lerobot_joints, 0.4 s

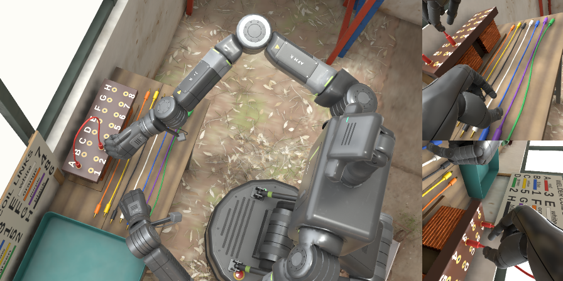R joints 103 17 -112 86 41 -24 5, 631 51 184, 78 -3 -63, 4 100 1, 4, tips 15 33 124, 16 61 125, 6 44 71, -10 41 64, -21 39 59. L joints 32 35 -24 101 66 -70 -13, 492 152 64, -4 -25 -97, -71 69 -14, 9, tips 15 -31 125, 15 -64 126, 6 -44 74, -10 -40 66, -21 -39 59. Torso joints 257. Base. Camera 341 439 1509, 1 -35 -94, -94 -32 10
{"right_j1.pos": 102.5, "right_j2.pos": 17.3, "right_j3.pos": -112.2, "right_j4.pos": 86.2, "right_j5.pos": 41.4, "right_j6.pos": -24.2, "right_j7.pos": 4.8, "right_grip.pos": 5, "right_thumb_x.pos": 14.9, "right_thumb_y.pos": 32.9, "right_thumb_z.pos": 124.1, "right_index_x.pos": 15.5, "right_index_y.pos": 60.6, "right_index_z.pos": 125.1, "right_middle_x.pos": 6.3, "right_middle_y.pos": 44.1, "right_middle_z.pos": 70.9, "right_ring_x.pos": -10.3, "right_ring_y.pos": 40.7, "right_ring_z.pos": 64.4, "right_little_x.pos": -21.4, "right_little_y.pos": 39.4, "right_little_z.pos": 58.9, "left_j1.pos": 31.9, "left_j2.pos": 34.6, "left_j3.pos": -23.8, "left_j4.pos": 101.0, "left_j5.pos": 66.4, "left_j6.pos": -69.9, "left_j7.pos": -13.1, "left_grip.pos": 9, "left_thumb_x.pos": 15.0, "left_thumb_y.pos": -30.6, "left_thumb_z.pos": 124.6, "left_index_x.pos": 15.3, "left_index_y.pos": -64.3, "left_index_z.pos": 125.9, "left_middle_x.pos": 6.4, "left_middle_y.pos": -44.0, "left_middle_z.pos": 74.1, "left_ring_x.pos": -9.8, "left_ring_y.pos": -40.3, "left_ring_z.pos": 65.9, "left_little_x.pos": -21.2, "left_little_y.pos": -38.9, "left_little_z.pos": 59.4, "t1.pos": 257.2, "forward.pos": 0.0, "left.pos": 0.0, "turn_left.pos": 0.0}

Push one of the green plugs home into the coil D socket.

{"right_j1.pos": 101.0, "right_j2.pos": 27.1, "right_j3.pos": -106.0, "right_j4.pos": 98.9, "right_j5.pos": 40.8, "right_j6.pos": -31.8, "right_j7.pos": 14.2, "right_grip.pos": 6, "right_thumb_x.pos": 15.2, "right_thumb_y.pos": 31.4, "right_thumb_z.pos": 124.1, "right_index_x.pos": 15.0, "right_index_y.pos": 62.2, "right_index_z.pos": 125.1, "right_middle_x.pos": 6.3, "right_middle_y.pos": 44.1, "right_middle_z.pos": 72.9, "right_ring_x.pos": -10.4, "right_ring_y.pos": 40.5, "right_ring_z.pos": 65.9, "right_little_x.pos": -21.0, "right_little_y.pos": 39.5, "right_little_z.pos": 59.2, "left_j1.pos": 32.0, "left_j2.pos": 34.6, "left_j3.pos": -23.9, "left_j4.pos": 100.8, "left_j5.pos": 66.4, "left_j6.pos": -69.9, "left_j7.pos": -13.2, "left_grip.pos": 9, "left_thumb_x.pos": 14.9, "left_thumb_y.pos": -30.8, "left_thumb_z.pos": 124.5, "left_index_x.pos": 15.1, "left_index_y.pos": -64.7, "left_index_z.pos": 125.9, "left_middle_x.pos": 6.4, "left_middle_y.pos": -43.2, "left_middle_z.pos": 73.4, "left_ring_x.pos": -9.9, "left_ring_y.pos": -40.6, "left_ring_z.pos": 65.1, "left_little_x.pos": -20.5, "left_little_y.pos": -39.4, "left_little_z.pos": 58.6, "t1.pos": 257.2, "forward.pos": 0.0, "left.pos": 0.0, "turn_left.pos": 0.0}
